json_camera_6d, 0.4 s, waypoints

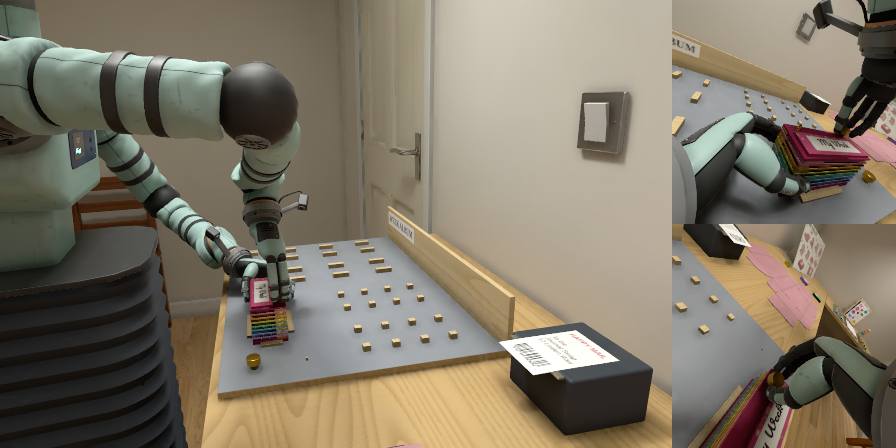R -95 110 741, 4 96 27, 20 25 -95, 19, tips 13 23 104, 20 54 105, 5 56 105. L -129 133 846, 19 57 -80, -98 8 -17, 58, tips 13 -4 104, 18 -74 105, 3 -74 105. Base. Camera 392, -4 -96 -27
{"right": {"position": [-0.095, 0.110, 0.741], "rotation": [0.978, -0.096, 0.184, 0.203, 0.252, -0.946], "gripper": 0.019, "thumb": [0.013, 0.023, 0.104], "index": [0.020, 0.054, 0.105], "middle": [0.005, 0.056, 0.105]}, "left": {"position": [-0.129, 0.133, 0.846], "rotation": [0.028, -0.819, -0.573, -0.982, 0.084, -0.168], "gripper": 0.058, "thumb": [0.013, -0.004, 0.104], "index": [0.018, -0.074, 0.105], "middle": [0.003, -0.074, 0.105]}, "base": [0.000, 0.000, 0.000]}

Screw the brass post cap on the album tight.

{"right": {"position": [-0.095, 0.110, 0.741], "rotation": [0.989, -0.004, -0.147, -0.140, 0.268, -0.953], "gripper": 0.015, "thumb": [0.013, 0.025, 0.104], "index": [0.020, 0.053, 0.105], "middle": [0.005, 0.049, 0.105]}, "left": {"position": [-0.129, 0.133, 0.846], "rotation": [0.028, -0.814, -0.581, -0.982, 0.086, -0.168], "gripper": 0.057, "thumb": [0.013, -0.005, 0.104], "index": [0.018, -0.074, 0.105], "middle": [0.003, -0.074, 0.105]}, "base": [0.000, 0.000, 0.000]}
